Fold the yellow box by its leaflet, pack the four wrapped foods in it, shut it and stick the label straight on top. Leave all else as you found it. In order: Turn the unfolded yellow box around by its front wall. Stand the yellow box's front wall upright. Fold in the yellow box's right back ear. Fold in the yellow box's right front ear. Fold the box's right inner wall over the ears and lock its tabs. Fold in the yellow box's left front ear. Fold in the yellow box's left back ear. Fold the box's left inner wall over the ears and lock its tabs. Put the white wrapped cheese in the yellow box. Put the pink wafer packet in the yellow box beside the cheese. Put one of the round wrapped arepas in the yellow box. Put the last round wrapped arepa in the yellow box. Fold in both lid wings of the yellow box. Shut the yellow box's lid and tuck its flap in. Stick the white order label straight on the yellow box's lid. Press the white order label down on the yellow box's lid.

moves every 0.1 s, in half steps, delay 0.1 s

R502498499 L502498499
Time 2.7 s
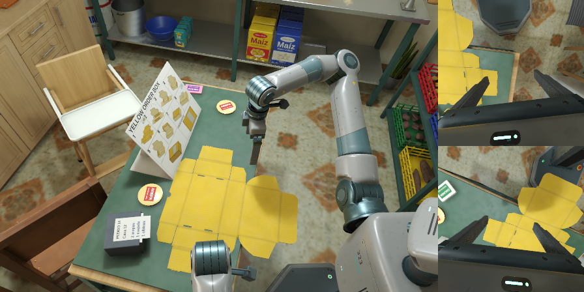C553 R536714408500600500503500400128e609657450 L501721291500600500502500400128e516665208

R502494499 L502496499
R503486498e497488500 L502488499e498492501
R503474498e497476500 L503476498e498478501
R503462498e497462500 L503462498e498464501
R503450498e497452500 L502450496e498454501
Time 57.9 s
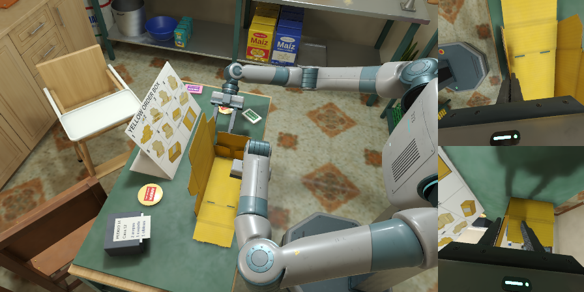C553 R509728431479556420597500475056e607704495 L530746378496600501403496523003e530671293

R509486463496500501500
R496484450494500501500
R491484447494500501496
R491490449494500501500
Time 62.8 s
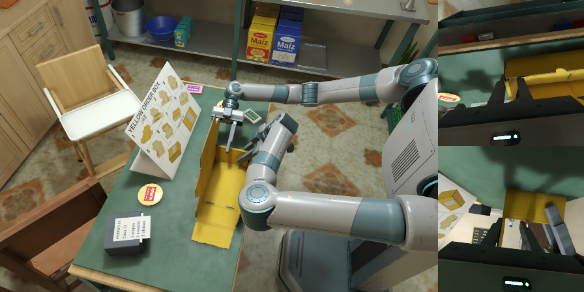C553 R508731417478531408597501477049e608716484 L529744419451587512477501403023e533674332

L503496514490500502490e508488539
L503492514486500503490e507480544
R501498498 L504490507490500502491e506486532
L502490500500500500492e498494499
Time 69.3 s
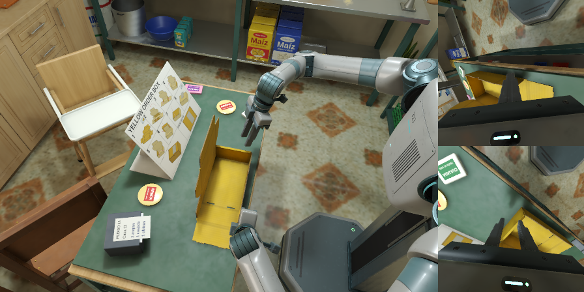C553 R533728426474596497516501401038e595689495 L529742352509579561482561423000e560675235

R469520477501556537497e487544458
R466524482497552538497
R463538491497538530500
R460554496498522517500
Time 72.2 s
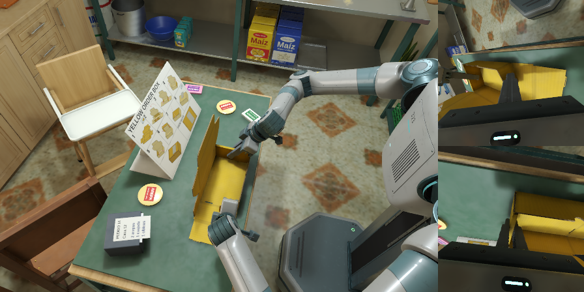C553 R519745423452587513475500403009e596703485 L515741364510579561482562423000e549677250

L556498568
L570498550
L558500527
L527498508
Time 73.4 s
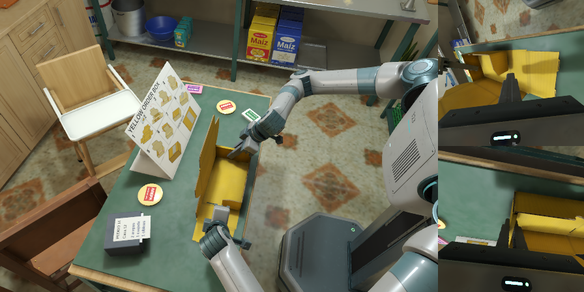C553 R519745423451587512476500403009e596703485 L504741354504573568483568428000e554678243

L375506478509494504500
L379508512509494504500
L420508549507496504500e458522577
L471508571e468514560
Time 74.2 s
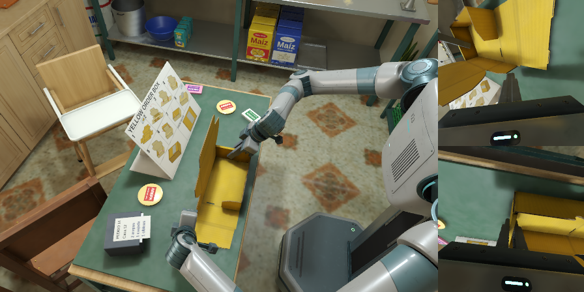C553 R519745423451587512477500403009e596703485 L485744360499568573484572432000e549683253

L593496526487488516500
L585496549486486518500
L560496576485486522500
L531496591485486522500
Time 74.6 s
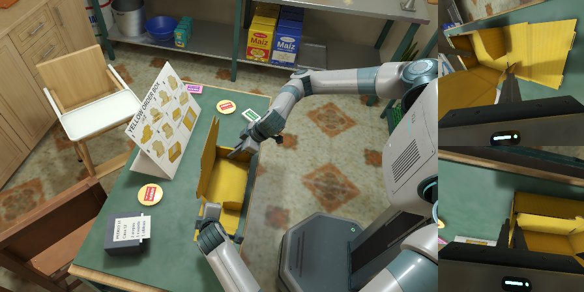C553 R519745422451587512478501403009e596703486 L499743366487573567482565426000e550679249

L493496595488488519500e457516581
L464498587492490517500e458516585
L461498559
L481498523
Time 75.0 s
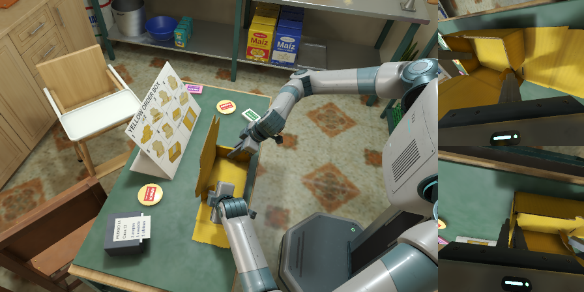C553 R519745423451587512476500403009e596703485 L498743381474575561481558421000e543682262

L516496467500500498500
L540492420498504492500
L541486384497508488500
L527478371497508488500
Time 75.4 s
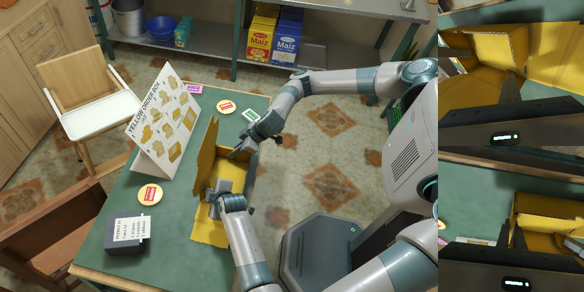C553 R519745423451587512476500403009e596703485 L500743375476576560481557420000e547679253

L514468369497510488500
L510462369495510487500e547444416
L506464369495510487500e547446424
L499472366495508487500
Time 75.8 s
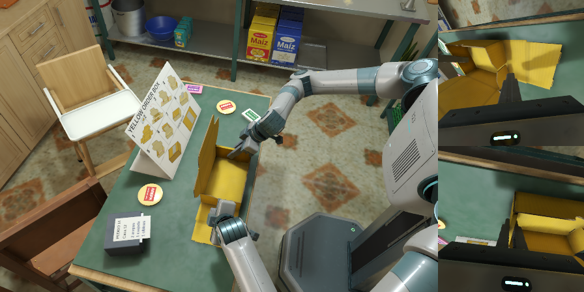C553 R519745423451587512477500403009e596703485 L503738353485579560480557420000e556670238

R501496504496500501500 L493482366497508486500
R501492504492500502500 L490486372497508488500
R501492504490500502500 L494490411
L499494455497504497500
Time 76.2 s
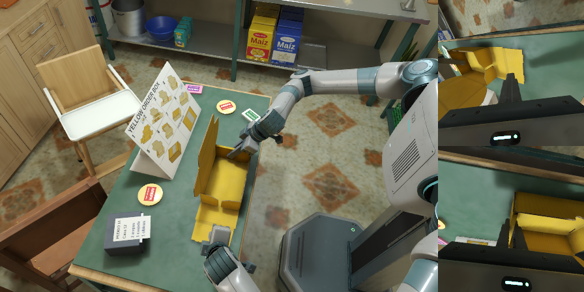C553 R518745423451587510476498403009e597703487 L501735330493581559481557420000e564665228

hold
hold
hold
L502498500500500500500
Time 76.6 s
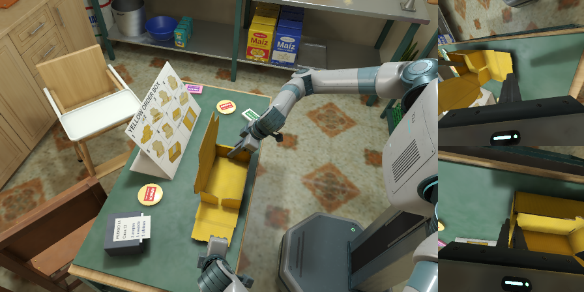C553 R519744423451587508476496403009e597703487 L501735327495581558481556420000e564665228

hold
R502498500 L502496501
R502498500
hold
R504498499
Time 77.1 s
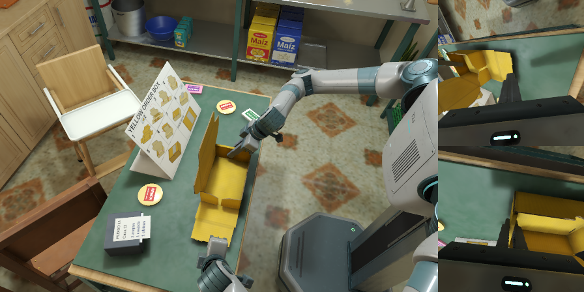C553 R518744423451587509476496403009e597703487 L501735327495581558481556420000e564665228

hold
hold
R502498501
R502496501498500500500 L501518496
R501494504492500502500 L500554484500502498500
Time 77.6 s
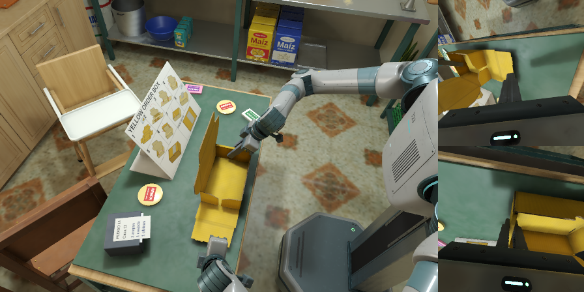C553 R519744423451587508477496403009e597703487 L501735327495581558481556420000e564665228

R501492504490500502500 L503576489
L507576511
L512546540502500500500e480524526
L518510564509502496500e474516529
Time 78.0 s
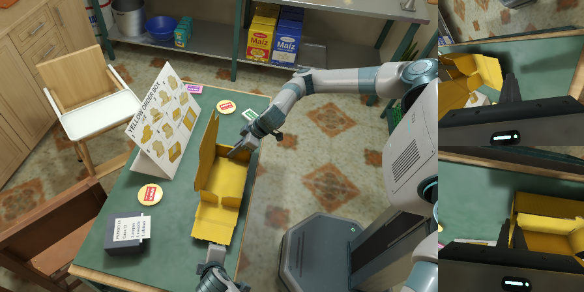C553 R518744423450586505477492403009e599703489 L501746326496581558480557420000e563670230

R502500501502500501500 L520476571516504492500
R502502500506500500500 L521450575526506487500
R500504492508500500500 L522438577531508484500
R499504490510500498500e477494481 L522440581531510482500
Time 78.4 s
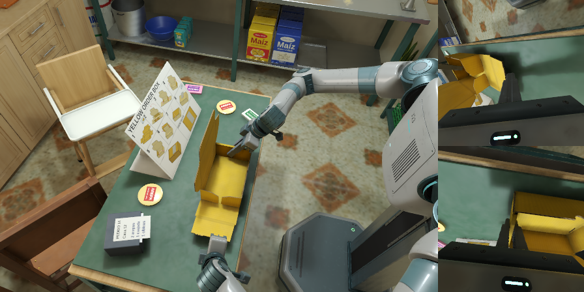C553 R519744424450586508477495403009e598703487 L504743337502575566482565426000e560672234

R500504492508500498500 L523444585529512482510
L522446585524514482509
L524454587523512484513
L524462589521510486500
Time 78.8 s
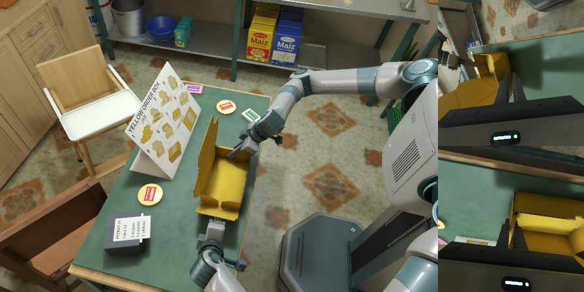C553 R518745422451586512476500403009e595702485 L507734351514563577485578439008e556677240

L523482581513504493532e472520544
L519498565498502500500
L515510552482498509510
L513516542469492516500
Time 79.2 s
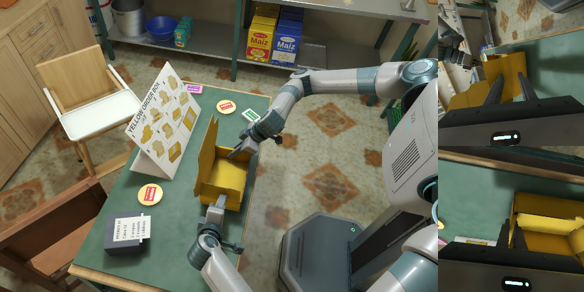C553 R518745422451586511477500403009e596702486 L511731364519558579486581443049e551678246

L511518534466486521500
L508520525468482527500
L506522515470480528500
L504522509472482530500
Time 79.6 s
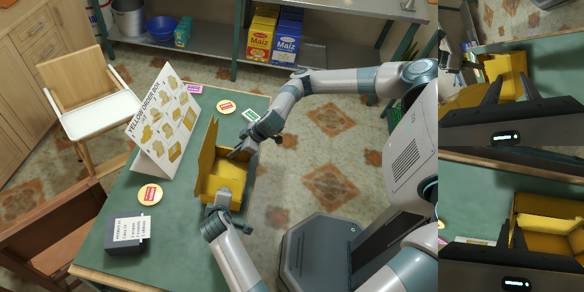C553 R518745423451586512477500403009e596702486 L512734369505574568482567428050e547670249

L503520505473482532500
L503518503473484532500
L502518501473486532496
L500520500470488530500e473502548
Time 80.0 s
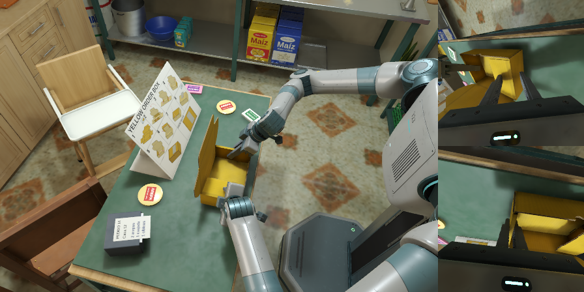C553 R518745423451586512477500403009e596702486 L512738370484582555480551417048e544668253

L500522498469490531495
R502498500 L500522498466492529500
L499526496466494527494
L500526494463494526500
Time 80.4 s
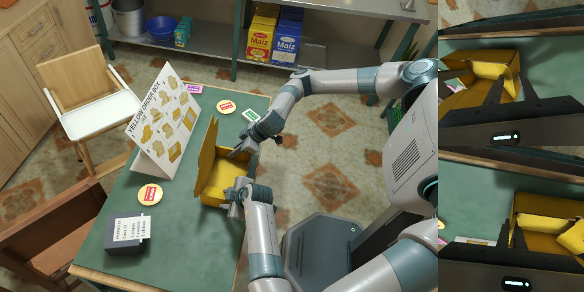C553 R518745423451586512477500403009e595702485 L512741370466586538477532408036e539669262

L498522492461496524493
L500512494456498521500
L499502496461500516500e467486591
L501498498474500511500
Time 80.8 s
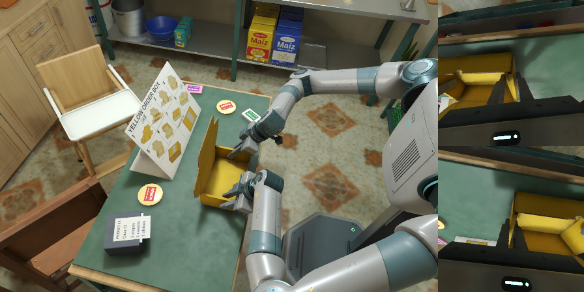C553 R518745422451586512477500403009e595702485 L512745369454587518476507403029e534670277

hold
R502498501502500500500
L500498494502500500471
L499496488506500499500
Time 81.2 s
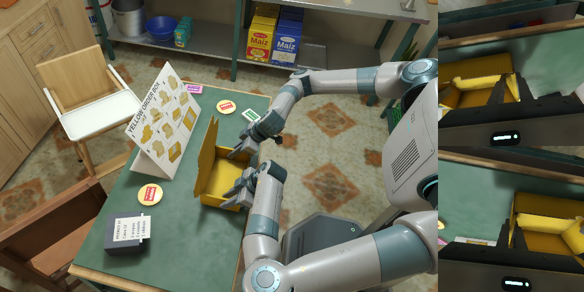C553 R518745422451586512477500403009e595702485 L512744369451586511476499403029e533669280

R502498501 L498494484512500497500
L499494482514498497500
L499492488
L501492496500500500500
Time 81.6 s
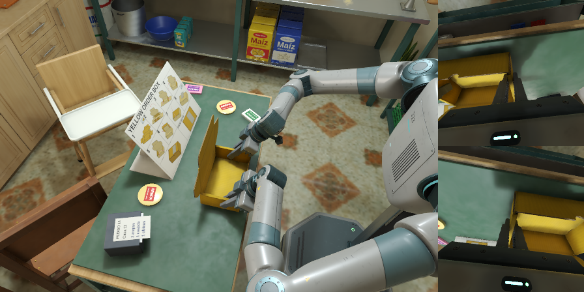C553 R519745422451586512477500403009e595702485 L512744367452586517477506403010e535669273

L500494500492500502500
L503502503490500502500
L503504503492500502500
L502504500
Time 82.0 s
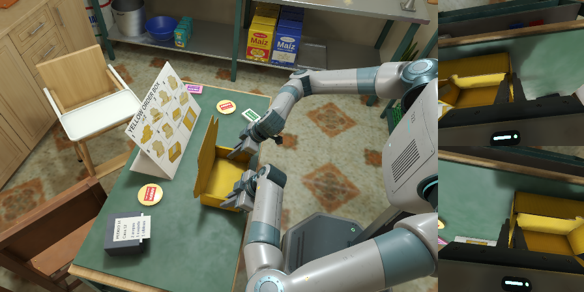C553 R518745423451586512477500403009e595702485 L511744368451586513477502403009e534669276

hold
hold
hold
R500498500500500500519
hold
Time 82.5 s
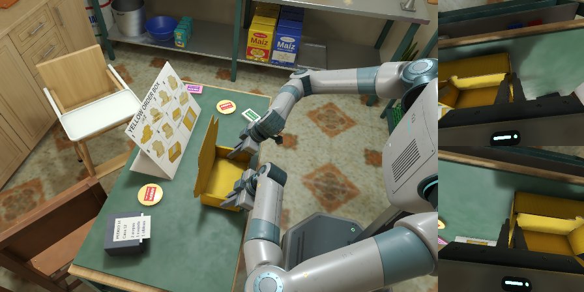C553 R518745423451586512477500403009e595702485 L511744368451586512477500403009e533669277

R502498500
hold
R506492499
R523462494
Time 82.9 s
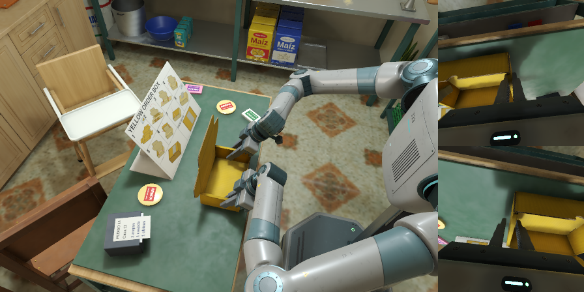C553 R519745423451586512477500403028e595702485 L511744368451586512477500403009e533669277

R543424489500500500504
R558394483e475458506
R556388478e459428510
R531404451492498494500e440406499
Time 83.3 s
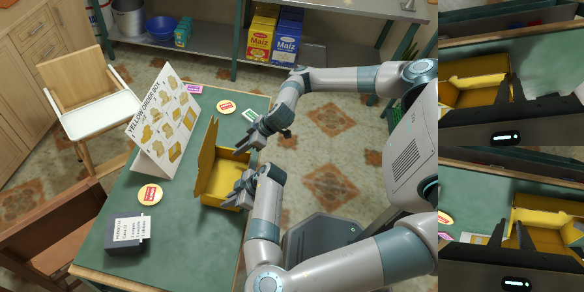C553 R526731420451586511477500403032e592696487 L511744368451586512477500403009e533669277

R498426420485496489497e432420474
R471448392475494484500e431448445
R455466377471492483500
R442484378471490483491
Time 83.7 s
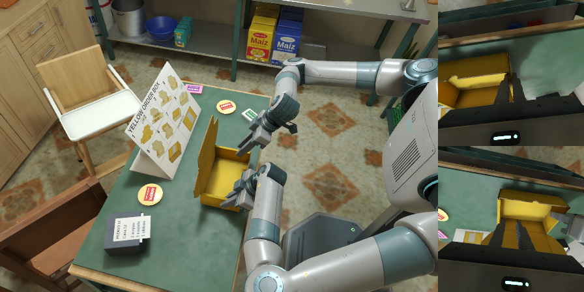C553 R524720405458591500479491403029e581686480 L511744368451586512477500403009e533669277

R433498383469490485481
R428512388469490485500
R425520391469490485490
R424526393469490485500
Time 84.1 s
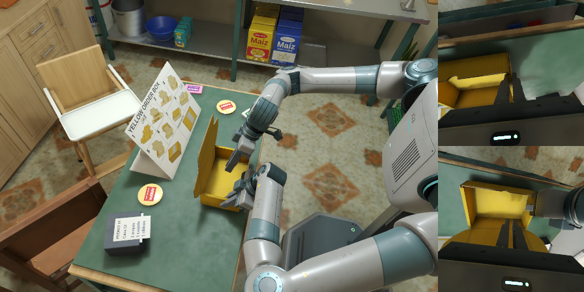C553 R512722385468593482483476405000e574687466 L511744367451586512477500403009e533669277

R427532401471492485500
R448546426479494491500
R471556458
R490556486496500501500
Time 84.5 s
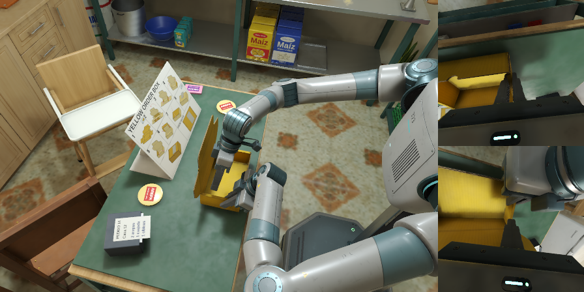C553 R502729371476592469484465408000e571691454 L511744367451586512477500403009e533669277

R498544499
R502526501
hold
hold
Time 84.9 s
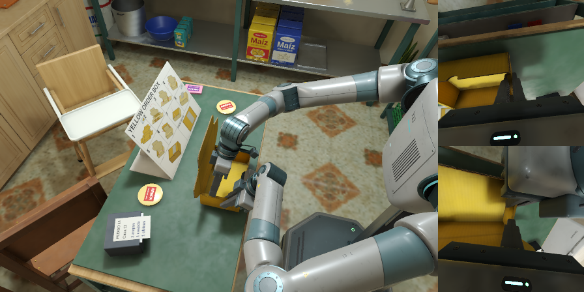C553 R501733371475591468484464408000e572694454 L511744367451586512477500403009e533669277

R502524501
R502536501
R502538501
hold
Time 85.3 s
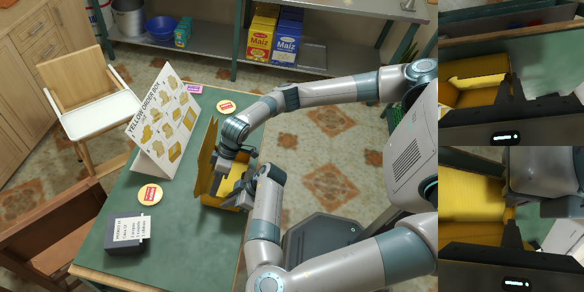C553 R501733371474591467485462409000e572694454 L511744367451586512477500403009e534669277

hold
L502502501500500498515
hold
hold
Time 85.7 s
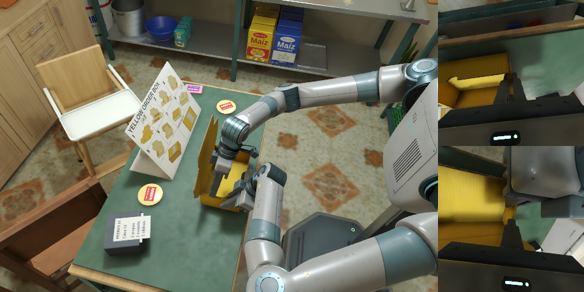C553 R501734370475591467485462409000e572695454 L512745367451587512477500403024e534669277

hold
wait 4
L498500500
hold
hold
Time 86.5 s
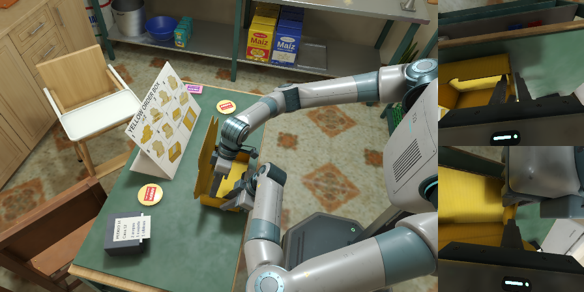C553 R501734370475591466485462409000e572695454 L511744367452587512477500403024e533669277

hold
R504488507506498499500e490480502
R508450516
R521438552512498499500
